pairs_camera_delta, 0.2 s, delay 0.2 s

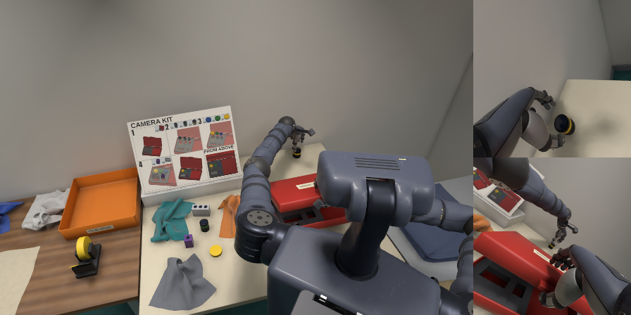R 304 135 1086, -1 50 86, -21 -85 49, 60, tips 15 9 124, 21 84 125, 4 84 125, -13 85 121, -27 87 109. L 290 -61 1448, 11 71 69, -47 65 -59, 58, tips 15 -11 124, 24 -83 126, 7 -83 125, -9 -40 66, -21 -39 59. Base. Camera 977, -7 -76 -64

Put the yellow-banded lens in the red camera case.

R: position x=+0 y=+0 z=+0 grip=-2 thumb thumb_x=+0 thumb_y=+2 thumb_z=+0 index index_x=+0 index_y=+0 index_z=+0 middle middle_x=+0 middle_y=+0 middle_z=+0 ring ring_x=+0 ring_y=+0 ring_z=+0 little little_x=+0 little_y=+0 little_z=+0 | L: position x=+1 y=+14 z=+11 rotation rx=+0.1 ry=+0.0 rz=+0.0 grip=-2 thumb thumb_x=+0 thumb_y=-1 thumb_z=+0 index index_x=+0 index_y=+1 index_z=+0 middle middle_x=+0 middle_y=+1 middle_z=+0 ring ring_x=+0 ring_y=+0 ring_z=+0 little little_x=+1 little_y=+1 little_z=+0 | base forward=+0 left=+0 turn_left=+0.0
